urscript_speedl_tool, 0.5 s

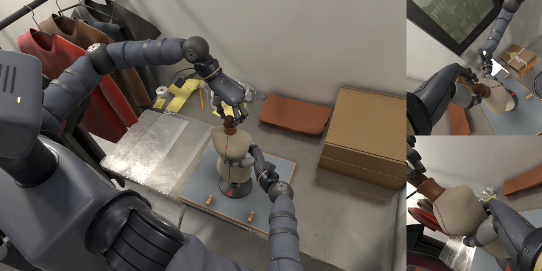R -7 775 567, -89 17 43, 43 0 90, 70, tips 15 4 125, 21 89 126, 4 88 126, -13 87 121, -28 106 101. L -5 608 572, 0 100 0, -79 0 61, 33, tips 15 -22 124, 24 -71 126, 6 -69 126, -10 -41 57, -22 -41 52. Base. Camera 1005, -11 76 64, 99 14 0

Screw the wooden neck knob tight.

speedl(in_tool([0.000, 0.000, 0.000, 0.00, 0.00, 0.00]), a=5) # right
rq_move(109) # right
set_thumb([0.000, 0.000, 0.000]) # right
set_index([0.000, 0.000, 0.000]) # right
set_middle([0.000, 0.000, 0.000]) # right
set_ring([0.000, 0.000, 0.000]) # right
set_little([0.000, 0.000, 0.000]) # right
speedl(in_tool([0.001, 0.001, 0.002, -0.01, -0.01, -1.63]), a=5) # left
rq_move(161) # left
set_thumb([-0.002, -0.001, 0.002]) # left
set_index([-0.002, 0.002, 0.000]) # left
set_middle([0.000, 0.000, 0.000]) # left
set_ring([0.000, 0.000, 0.006]) # left
set_little([0.000, 0.002, 0.011]) # left
set_base([0.000, 0.000, 0.000])
